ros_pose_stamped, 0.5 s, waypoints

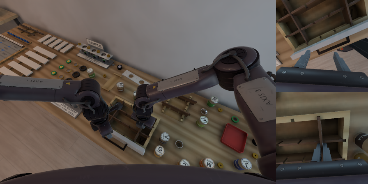R 388 -25 51, 1 0 -100, -50 -87 0, 5. L 339 150 132, 0 0 -100, -87 -50 0, 66. Base. Head 0 55. Camera 129 1 747, 57 0 -82, 0 -100 0
right_pose: {position: {x: 0.3883, y: -0.0253, z: 0.0512}, orientation: {x: 0.966, y: -0.257, z: 0.004, w: 0.001}}
right_gripper: {position: 0.0051}
left_pose: {position: {x: 0.3386, y: 0.1500, z: 0.1317}, orientation: {x: -0.866, y: 0.499, z: 0.001, w: 0.001}}
left_gripper: {position: 0.0664}
base: {forward: 0.0000, left: 0.0000, turn_left: 0.000}
head: {pan: -0.003, tilt: 0.958}

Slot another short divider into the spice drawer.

right_pose: {position: {x: 0.3883, y: -0.0255, z: 0.0398}, orientation: {x: 0.966, y: -0.257, z: 0.005, w: 0.001}}
right_gripper: {position: 0.0002}
left_pose: {position: {x: 0.3383, y: 0.1499, z: 0.1318}, orientation: {x: -0.866, y: 0.499, z: 0.001, w: 0.001}}
head: {pan: -0.004, tilt: 0.956}
